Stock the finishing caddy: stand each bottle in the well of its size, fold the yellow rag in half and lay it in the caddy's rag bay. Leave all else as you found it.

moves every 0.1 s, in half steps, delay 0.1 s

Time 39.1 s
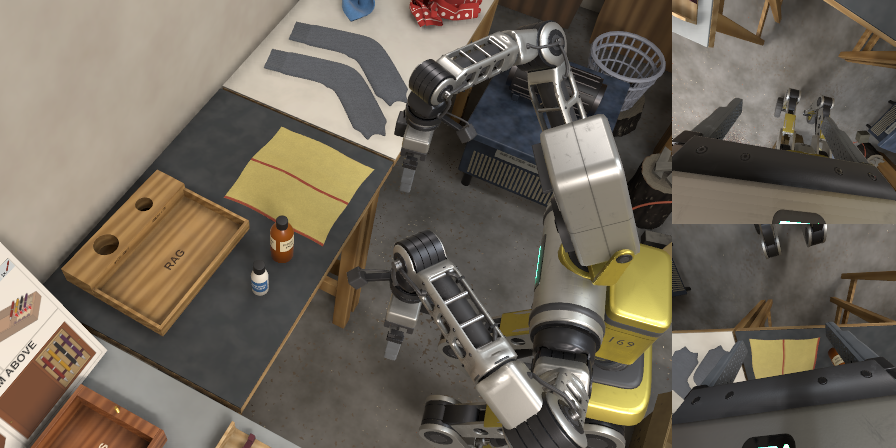C555 R552762466500600500471500404110e609720508 L542769383500600500528500596110e579722322

hold
B503500496
B512500485
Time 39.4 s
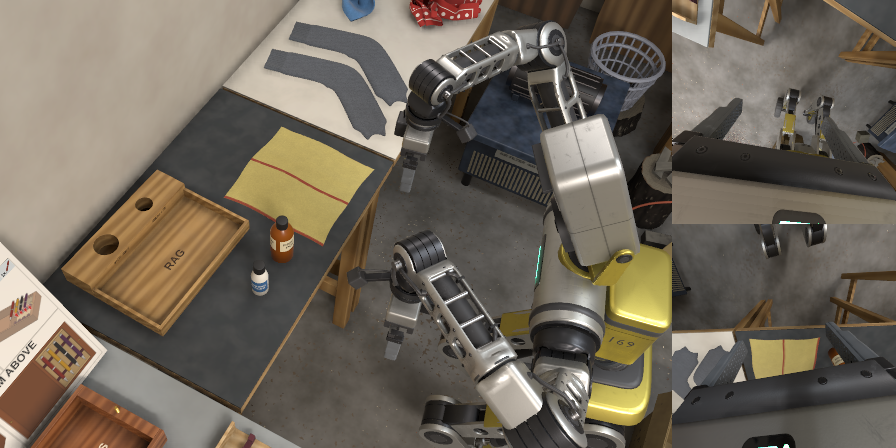C555 R552762466500600500471500404110e609720508 L542769383500600500529500596110e579722322

B523499470
L496502503 B534499455
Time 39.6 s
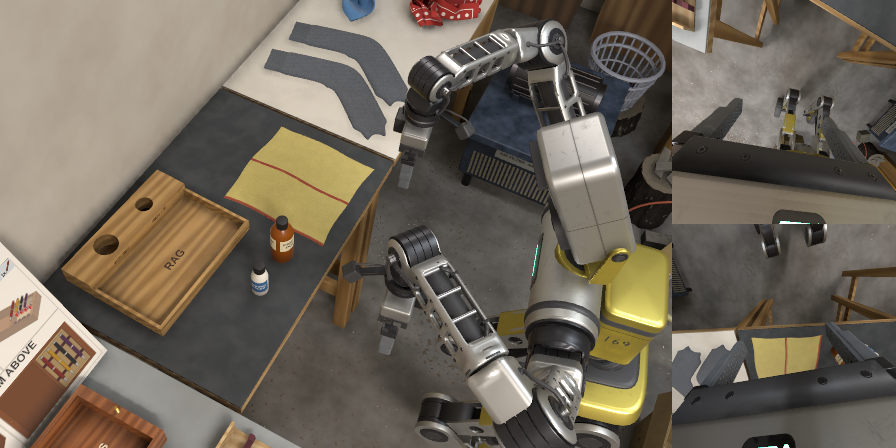C555 R550762471500600500467500406110e609720511 L536769389500600500533500594110e570722326

R498502504 B542498444
L498500504 B549497436
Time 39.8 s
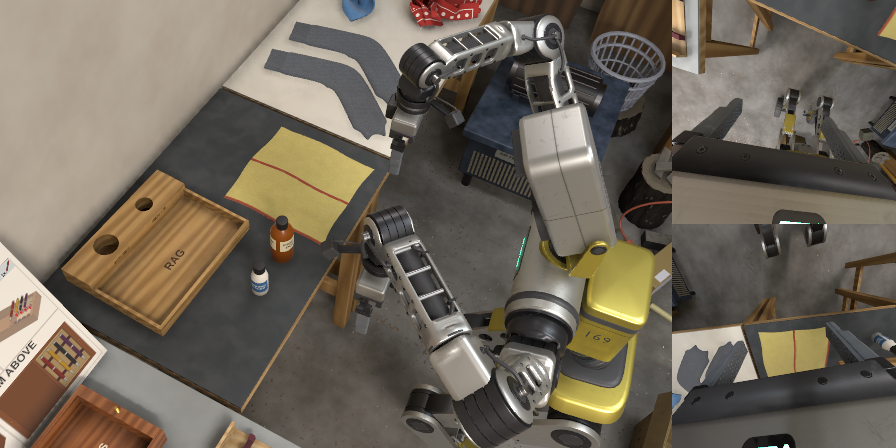C555 R547762481500600500459500409110e609720516 L526769401500600500541500591110e554722335

R501500503 B553497431
B554497429
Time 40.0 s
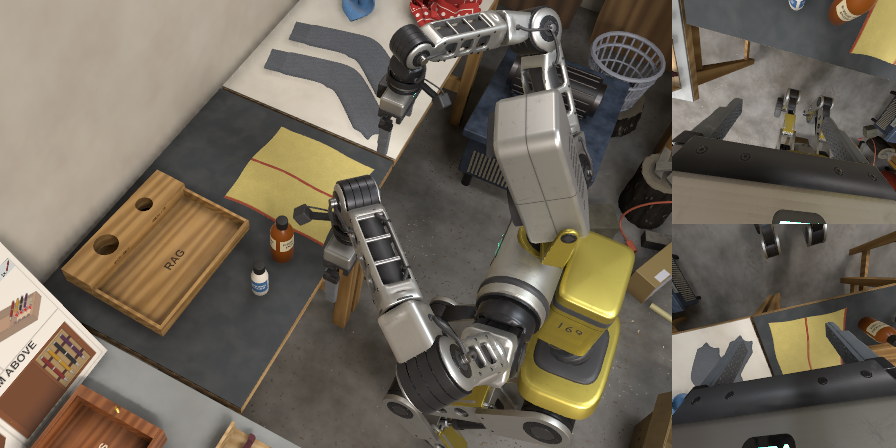C555 R543762495500600500450500414110e609720522 L514769417500600500550500587110e535722349

B552496430
B547496436
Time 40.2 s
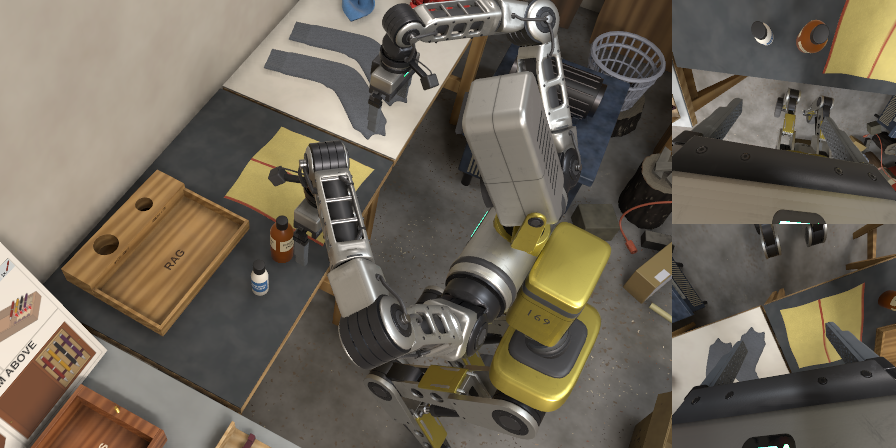C555 R542762505500600500443500418110e609720526 L506769430500600500557500582110e526722356

B541497445
B533499456
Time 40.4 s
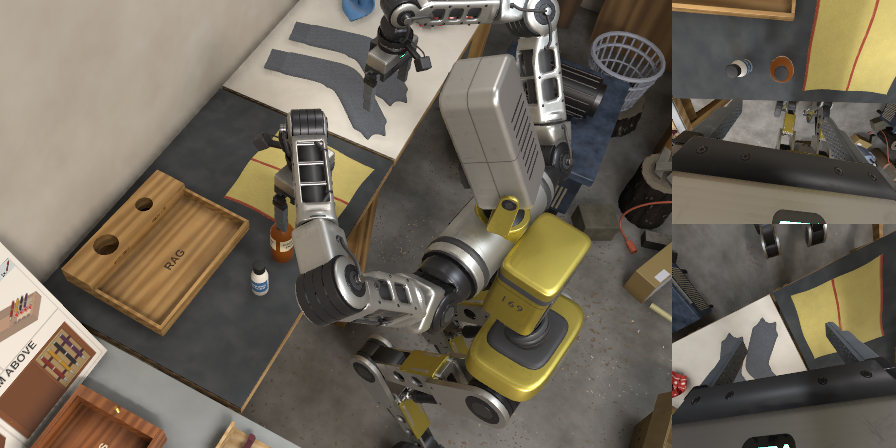C555 R542762520500600500434500425110e611720534 L497769450500600500566500575110e505722379

B523500469
R499500497 L502500496 B511500485
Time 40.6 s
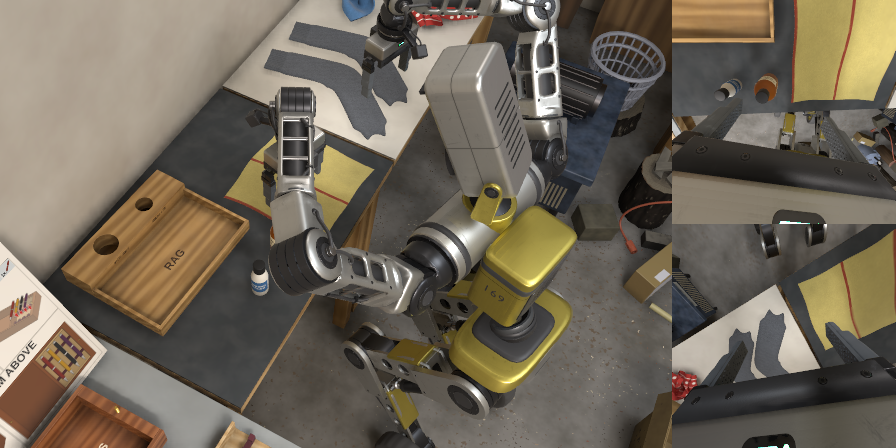C555 R542762527500600500430500429110e612720537 L494769459500600500570500571110e498722387

hold
L500498496
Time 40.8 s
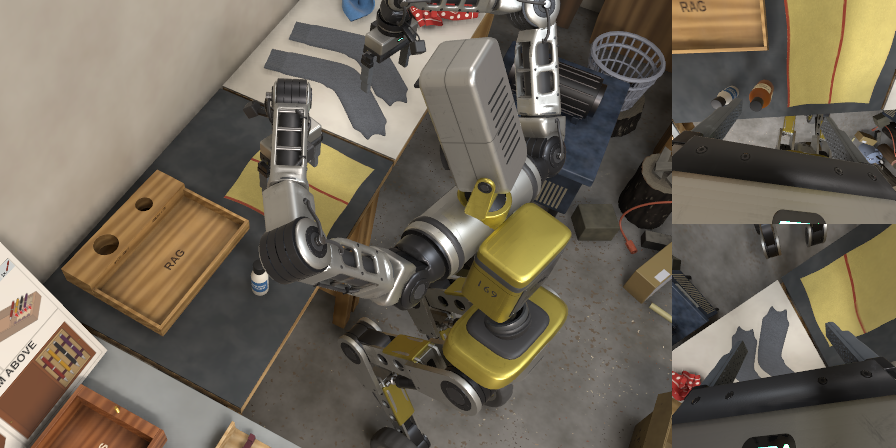C555 R542763528500600500429500429110e612720538 L494769460500600500570500571110e497722388

hold
hold
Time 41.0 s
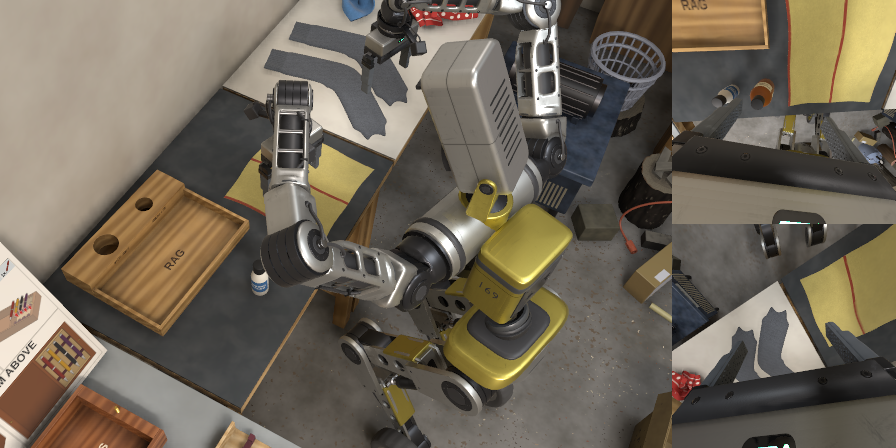C555 R542762527500600500430500429110e612720537 L494769459500600500570500571110e498722388

R500500500
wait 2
R496504500500506500500 L499502497503504499500
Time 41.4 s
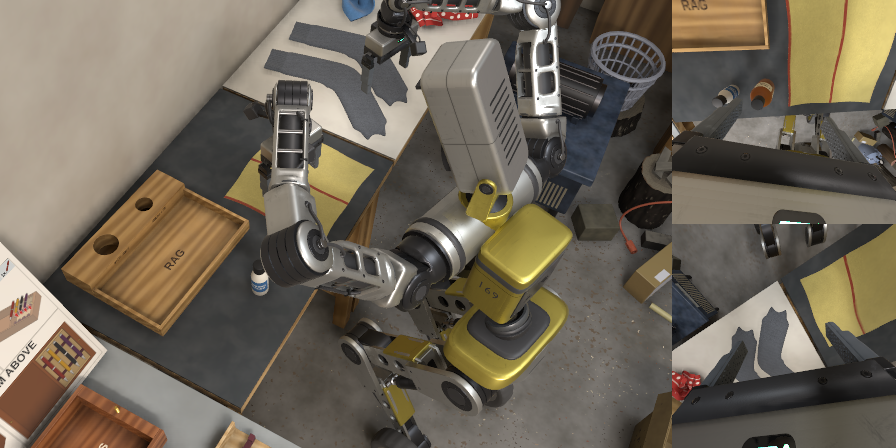C555 R542762527500600500430500429110e612720537 L494769459500600500570500571110e498722388

R490508497497512501491 L498504492505510498497
R482514495495520502500 L496506486508518498500
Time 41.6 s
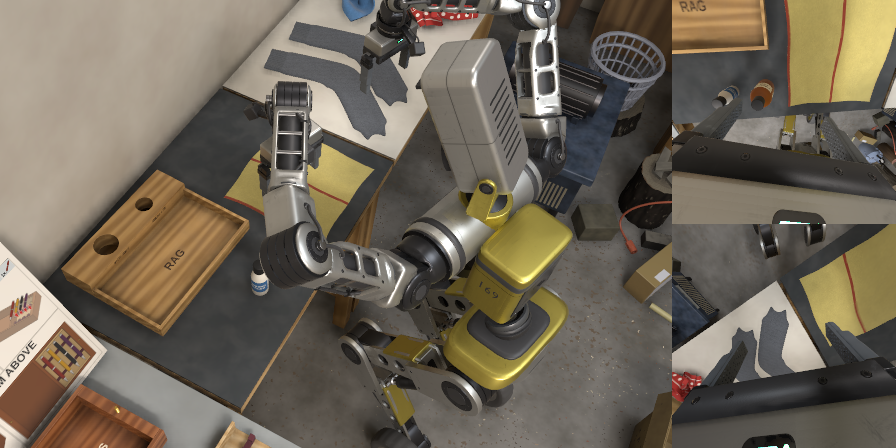C555 R541763527500600499427499432106e611720537 L494770459501600502573498569108e497724386

R475518496494528503489 L493508483511526497497
R472520494494532503500 L493510480514530499500
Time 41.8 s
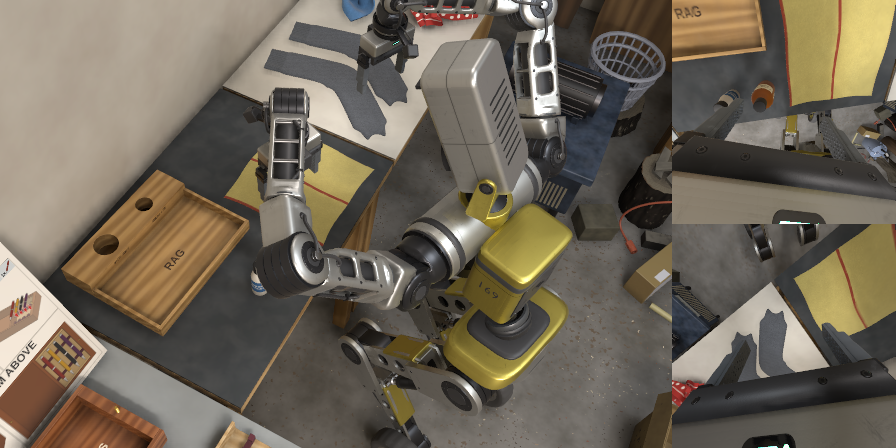C555 R539765526499600497422498438095e611721537 L493770457502600505577496563104e496725384

R472522494492534502493 L494512478514530499497
R472522494492534502500e482500495 L492512477514530499500
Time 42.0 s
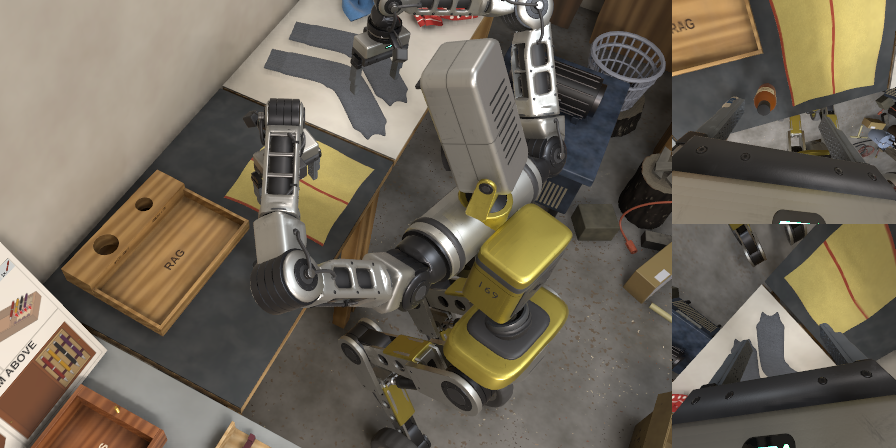C555 R535768525497600494413495451088e608721537 L492772454504599512586491551102e493732377

R472522494492534502493e483498493 L491512479514532499497
R471520491492534502500 L494510478516532500500
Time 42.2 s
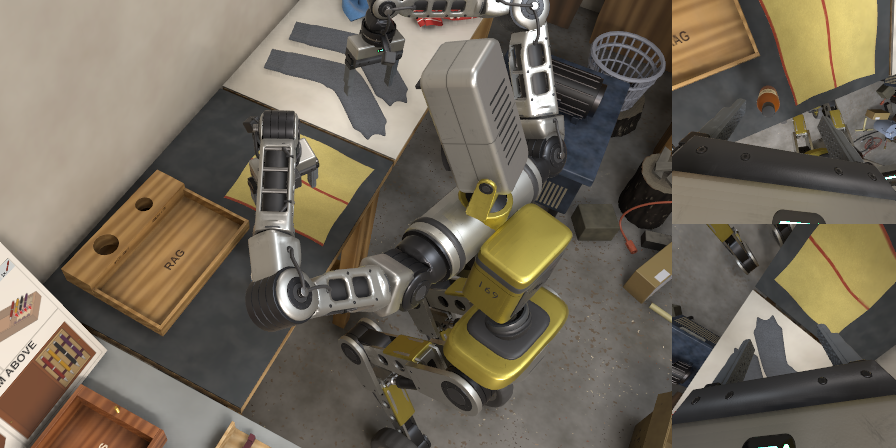C555 R533769525496600492409493460081e607721537 L491773453505599515590488543098e492735375

R472522494491534500493 L494510478515530501500
R472522494491534500500 L494510478517528502500
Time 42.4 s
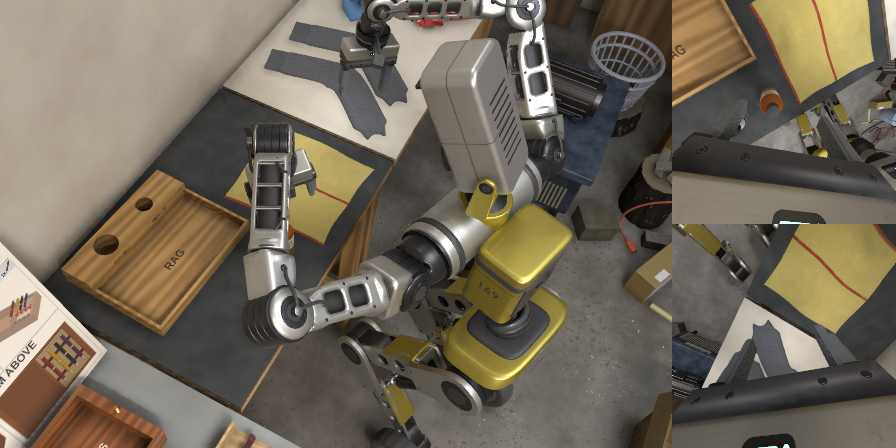C555 R529772524494599489403492476074e604722536 L490774450508597522595486528099e491744369

R472522494491534500494 L493510480517528502495
R472520494491534500500 L492510477516530504500
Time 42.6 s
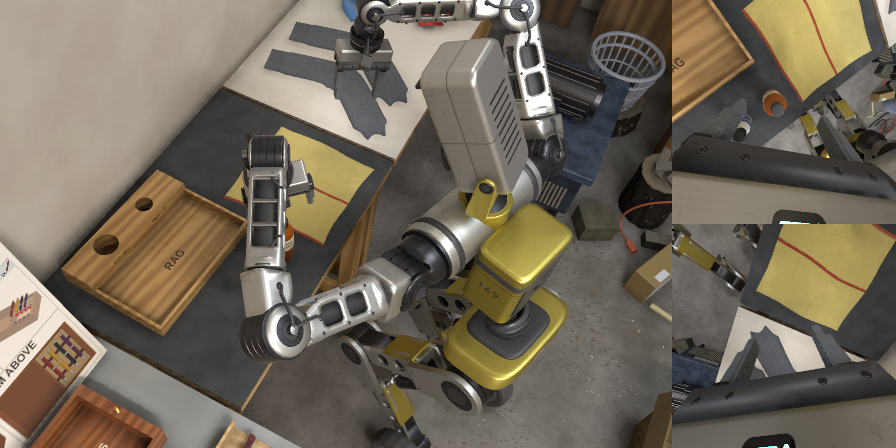C555 R526774523493599487401491486068e602722536 L490775448509596527597485519093e490747367

R472522494489534499493 L492510477516530504497
R470522493489532499500e480504494 L494510478518528505500
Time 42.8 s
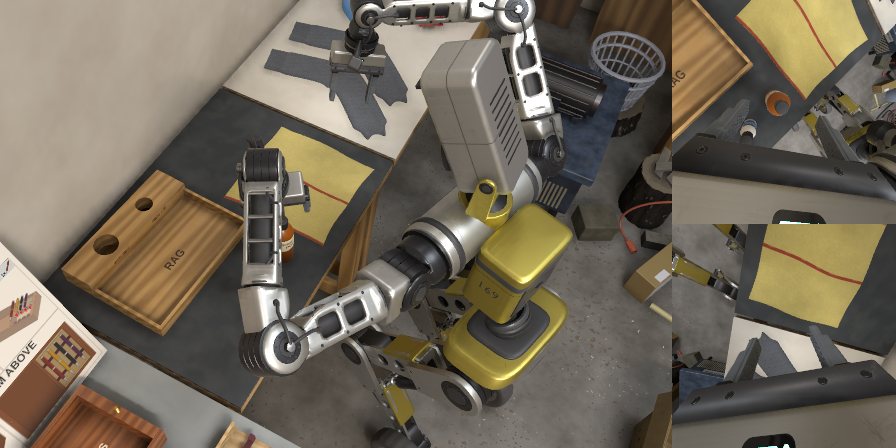C555 R522777523491598484400492503061e599723536 L489776445512594533599486504091e490757363

R472522494489532499493e480504491 L493510480517528507500
R472522494489534499500 L494510478517528507500
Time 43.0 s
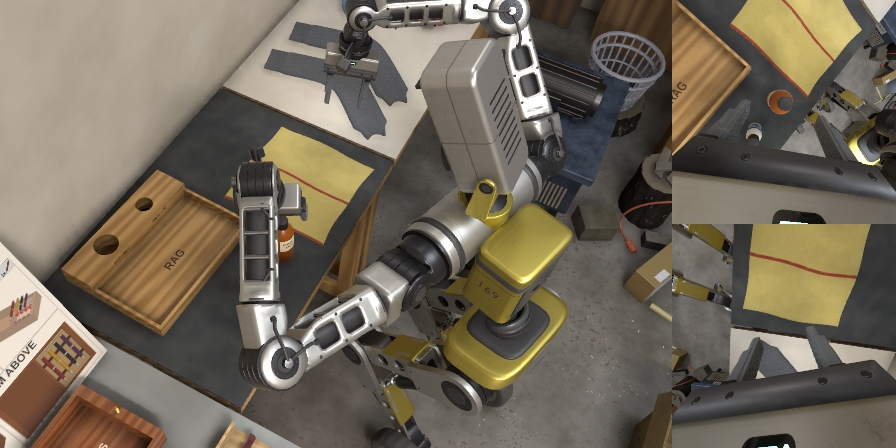C555 R519780522490598481401493515054e597724535 L488777442513592538599489492091e490764361

R471522496490534497494 L494510478517528507495
R472520494490532497500 L492510477519526508500
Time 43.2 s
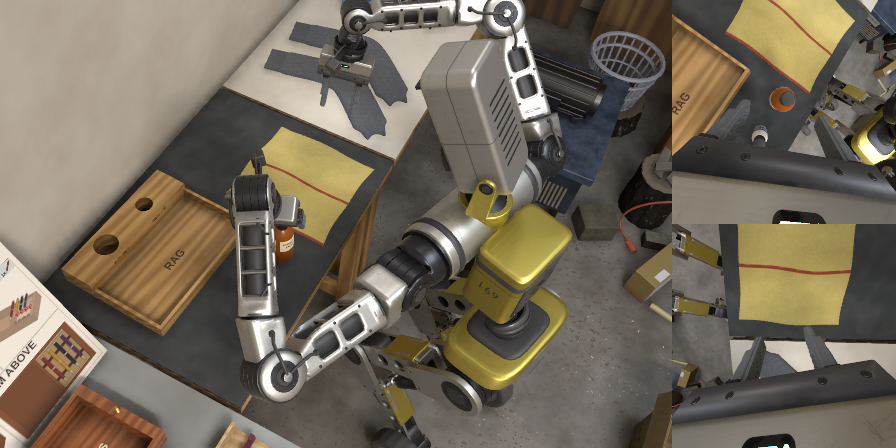C555 R516782521488597479404495529048e594725535 L487778440515589542598492481086e490772359

R474518493490530497500 L493508480517524507500
R480514496492522498500 L496506486512518507500
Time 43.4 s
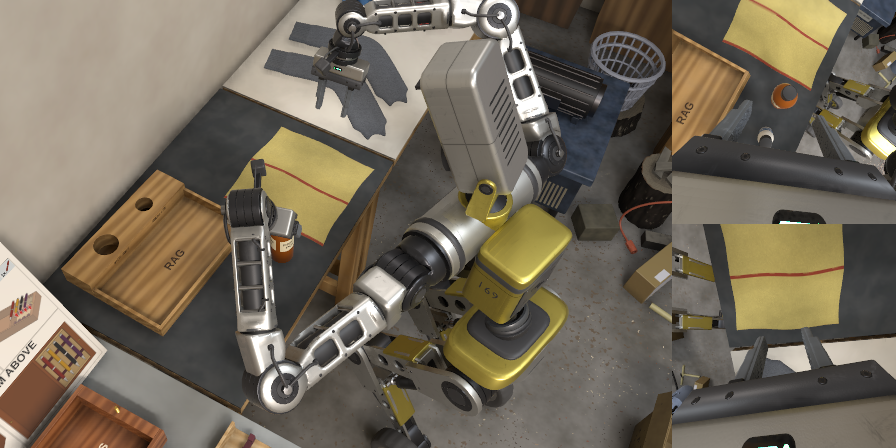C555 R514784521487596477407497537048e593726535 L486779438517587546596496473086e490775359

R488510498496514500500 L498504492507512504500
R494504499498506499500 L498502495504506502500
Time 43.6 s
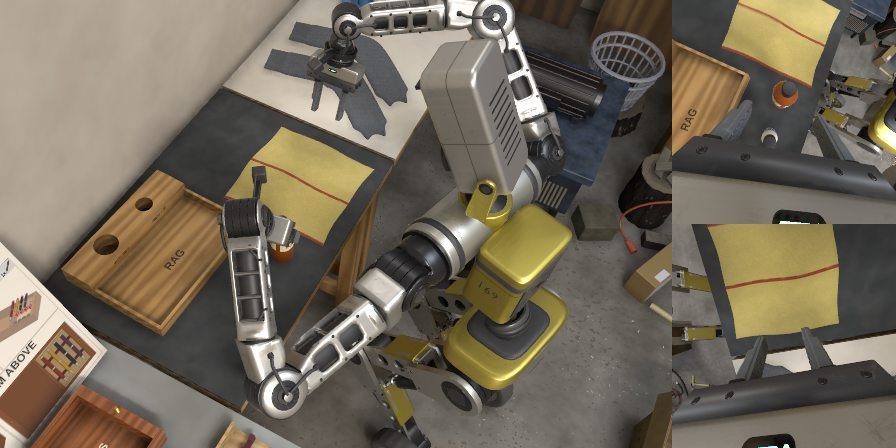C555 R511785520486596475411498545048e591727535 L486780437518585549594500467086e491781358

R498502499498502499497
R500500500500500500500
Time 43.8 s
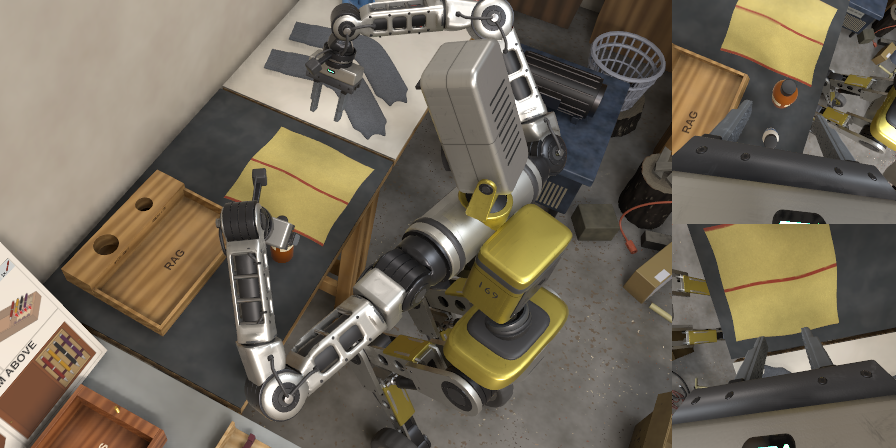C555 R511785520486596475411499546045e591727535 L486780436518585549594500466086e491782358

hold
hold
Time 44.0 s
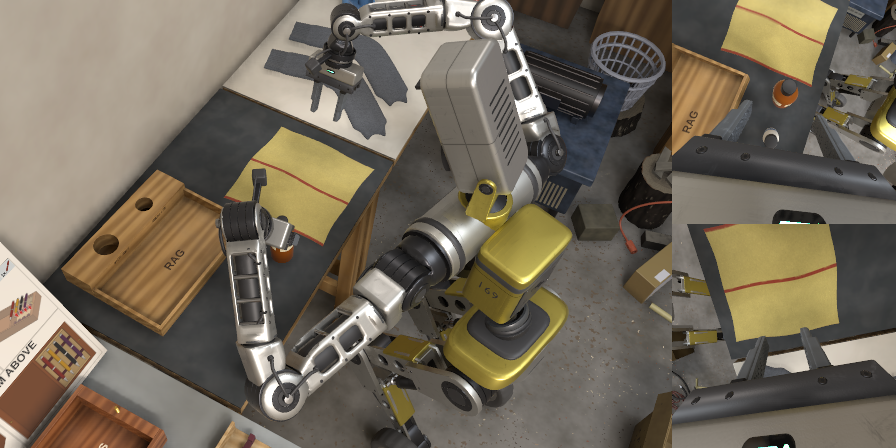C555 R511785520486596475411499546045e591727534 L486780436518585549594500466086e491782358

hold
L505514512
L509532521
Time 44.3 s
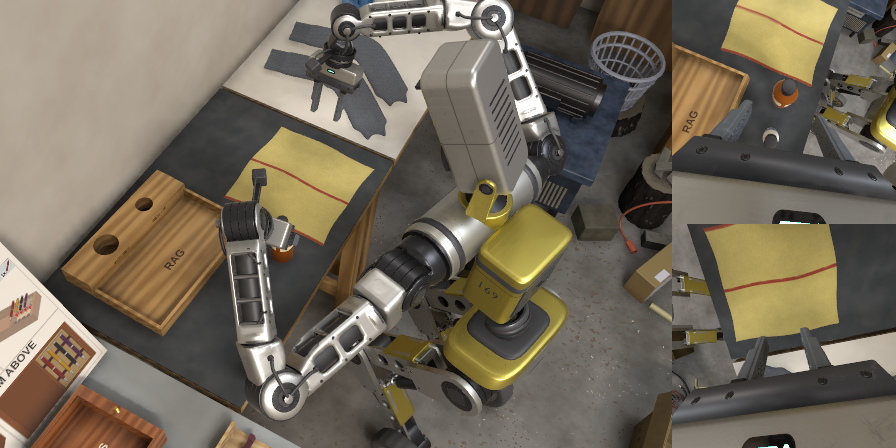C555 R511785520486596475411499546045e591727534 L486780436518585549594500466086e491782358

L514552533
L517566541500500500494
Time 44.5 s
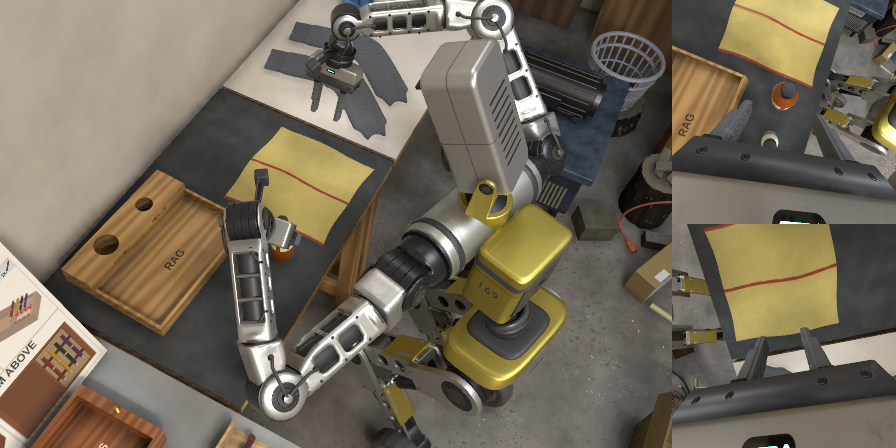C555 R511785520486596475411499546045e591727534 L487783439518585549594500466086e491783358

L516564538
L512556532500500500487
